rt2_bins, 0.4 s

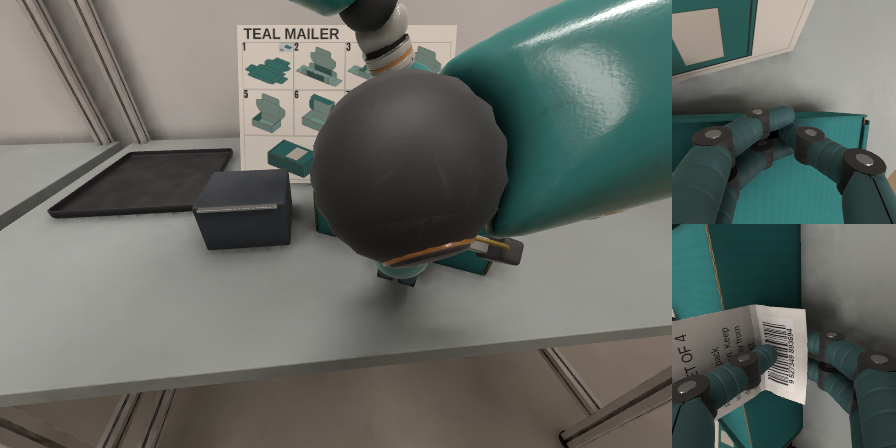R 456 7 48, 71 -8 -70, -70 8 -71, 11, tips 0 -14 143, 12 14 145, -12 14 145. L 630 -6 87, 21 -45 -87, -10 -89 44, 0, tips 0 5 144, 12 -1 145, -12 4 142. Base. Head 16 37. Camera 190 24 258, 77 22 -60, 27 -96 0

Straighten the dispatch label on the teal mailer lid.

0 128 128 128 128 128 128 254 128 128 128 128 128 128 128 128 128 128 128 128 128 128 128 255 128 128 128 128 128 128 128 128 128 128 128 128 128 128
